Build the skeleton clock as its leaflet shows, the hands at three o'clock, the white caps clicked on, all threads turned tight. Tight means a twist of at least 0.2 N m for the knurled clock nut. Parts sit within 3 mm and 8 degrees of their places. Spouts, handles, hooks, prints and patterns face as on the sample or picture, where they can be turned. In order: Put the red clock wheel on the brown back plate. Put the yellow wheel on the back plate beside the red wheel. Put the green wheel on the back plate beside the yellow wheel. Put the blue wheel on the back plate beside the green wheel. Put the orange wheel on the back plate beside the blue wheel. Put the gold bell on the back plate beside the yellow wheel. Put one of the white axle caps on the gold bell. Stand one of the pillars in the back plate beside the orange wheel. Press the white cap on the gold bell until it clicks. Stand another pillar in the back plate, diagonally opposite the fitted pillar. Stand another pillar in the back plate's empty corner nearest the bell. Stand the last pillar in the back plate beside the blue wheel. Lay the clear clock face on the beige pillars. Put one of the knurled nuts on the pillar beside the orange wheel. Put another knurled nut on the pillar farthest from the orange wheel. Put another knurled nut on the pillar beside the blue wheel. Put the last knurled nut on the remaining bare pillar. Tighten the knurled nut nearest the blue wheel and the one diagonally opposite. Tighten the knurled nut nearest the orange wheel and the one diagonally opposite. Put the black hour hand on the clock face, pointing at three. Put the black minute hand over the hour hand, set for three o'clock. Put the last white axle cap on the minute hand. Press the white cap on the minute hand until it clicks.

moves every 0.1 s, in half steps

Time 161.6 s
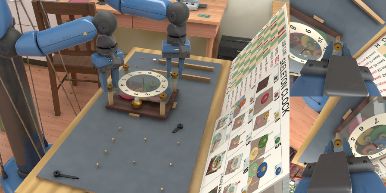C534 R471649480500600500575500566032e396607482 L528649502500600500599500511031e466585550

R504504501500400500500 L504502501500400500500
R504504501500406500500 L504504501500406500500
R504504501500442500500 L504504501500442500500
hold
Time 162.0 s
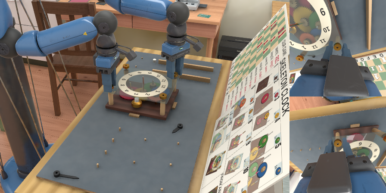C534 R472649480500600500521500598032e396607482 L528649502500600500573500568031e466585550

R502502501500498500500 L503504499500498500500
hold
hold
R504504501500508500468 L504504501500508500468
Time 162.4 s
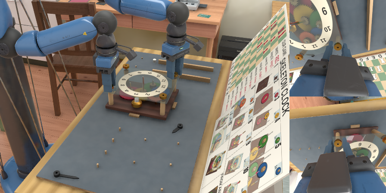C534 R471649480500600500520500598032e396607482 L528649501501600500573500569031e466585550

R504504501500522500500 L504504501500522500500
R504504501500554500500 L504504501499554502500
R504502501500584500500 L504504501499584502500
R503502503500598500500 L502504501500598500500
